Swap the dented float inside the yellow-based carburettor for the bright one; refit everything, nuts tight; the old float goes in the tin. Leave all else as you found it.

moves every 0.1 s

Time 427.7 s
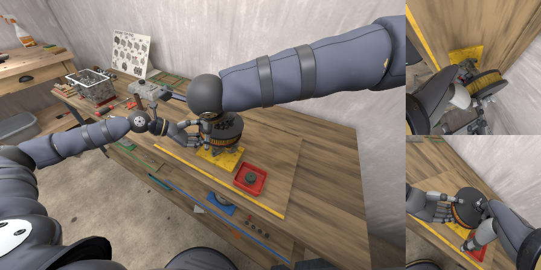C546 R509585332500600500539500592066t515491624i515601625m506543574r490540566l479539560e573511289 L502596350598481509481402494042t515481624i521424626m504424625r487425622l472428610e385577299

hold
hold
Ll500501500
hold
hold
hold
Lm500508498r501503500
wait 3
Li501513498
Ll500500499
hold
Lr500503499l500501500
hold
R497500502
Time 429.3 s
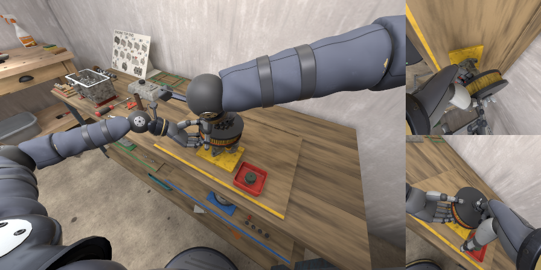C546 R509585332500600500539500592066t515491624i515602625m506543574r490540566l479539560e573511289 L502596350598481509481402494042t515481624i521424626m504424625r487425622l472428609e385577299

R489499510
R484499518
R492500524e489505505
R505500525e499504502
R516500517 Lr500502500
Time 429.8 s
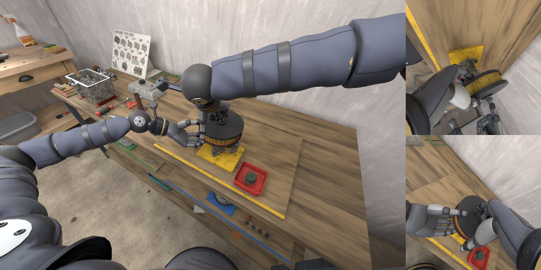C546 R507585343500600500539500592066t515491624i515602625m506543574r490540566l479539560e569513291 L502596350598480509481402494042t515481624i521424626m504424625r487425621l472428609e385577299

R521500507
R521499500
R518499495 Lr500503500
R514500490i499501500
R510500486
